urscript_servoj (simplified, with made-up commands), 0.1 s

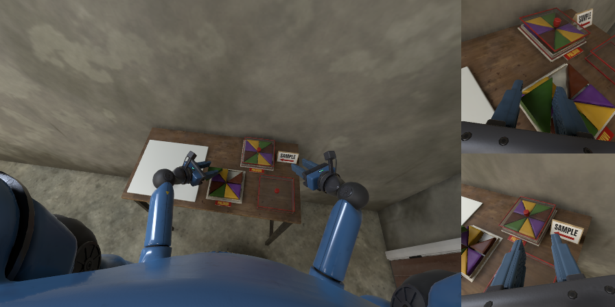R joints 17 -12 123 41 -73 132, 491 -198 194, 69 44 -58, 54 -84 0, 38. L joints 12 -11 102 -130 65 -69, 489 145 85, 57 -59 -57, -71 -70 0, 43. Torso joints 743. Base. Camera 98 9 855, 53 7 -85, 13 -99 0
right: servoj([0.3052, -0.2122, 2.1446, 0.7135, -1.2811, 2.2995])
right: rq_move(153)
left: servoj([0.2117, -0.1855, 1.7727, -2.2618, 1.1278, -1.2084])
left: rq_move(138)
set_torso([0.743])
set_base([0.000, 0.000, 0.0000])

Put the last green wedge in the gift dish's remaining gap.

left: servoj([0.1765, -0.1847, 1.7678, -2.2712, 1.0973, -1.1868])
left: rq_move(145)
set_base([0.000, 0.000, -0.0001])
